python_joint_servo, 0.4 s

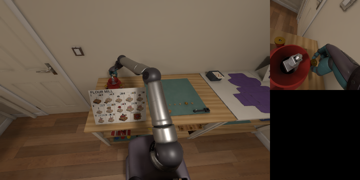R joints -5 65 36 43 -8 48 -43, 721 304 157, 0 -1 -100, 49 87 0, 12, tips 11 27 124, 20 63 126, 7 45 70, -10 42 62, -21 41 56. Torso joints 727. Base. Camera 21 149 759, 65 -5 -76, -8 -100 0
arm.servo_j([-0.094, 1.142, 0.620, 0.754, -0.144, 0.839, -0.749])
arm.gripper.move(0.012)
arm.move_thumb(0.011, 0.027, 0.124)
arm.move_index(0.020, 0.063, 0.126)
arm.move_middle(0.007, 0.045, 0.070)
arm.move_ring(-0.010, 0.042, 0.062)
arm.move_little(-0.021, 0.041, 0.056)
torso.move(0.727)
base.move(0.000, 0.000, 0.000)

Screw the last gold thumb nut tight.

arm.servo_j([-0.093, 1.142, 0.620, 0.753, -0.144, 0.841, -0.750])
arm.gripper.move(0.016)
arm.move_thumb(0.016, 0.024, 0.124)
arm.move_index(0.015, 0.068, 0.126)
arm.move_middle(0.007, 0.045, 0.069)
